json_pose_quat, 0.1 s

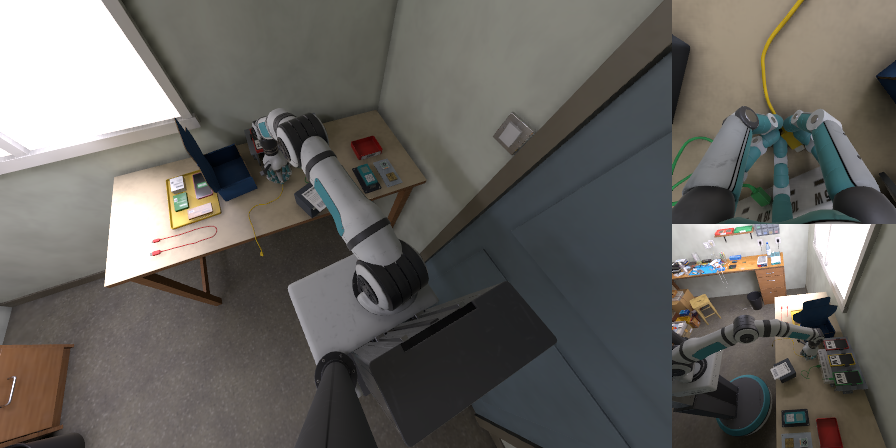R 708 92 866, -17 1 -98, 98 -9 -17, 19, tips 0 -16 145, 12 -4 143, 14 12 145, -15 12 145, -13 -4 144. Base. Camera 1 159 1692, 41 -21 -89, -44 -90 0
{"arm": {"position": [0.708, 0.092, 0.866], "rotation": [0.064, -0.737, -0.670, 0.060], "gripper": 0.019, "thumb": [0.000, -0.016, 0.145], "index": [0.012, -0.004, 0.143], "middle": [0.014, 0.012, 0.145], "ring": [-0.015, 0.012, 0.145], "little": [-0.013, -0.004, 0.144]}, "base": [0.000, 0.000, 0.000]}

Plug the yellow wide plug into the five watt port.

{"arm": {"gripper": 0.005, "thumb": [0.000, -0.013, 0.143], "index": [0.010, -0.003, 0.142], "middle": [0.006, 0.008, 0.141], "ring": [-0.007, 0.009, 0.142], "little": [-0.011, -0.003, 0.142]}}
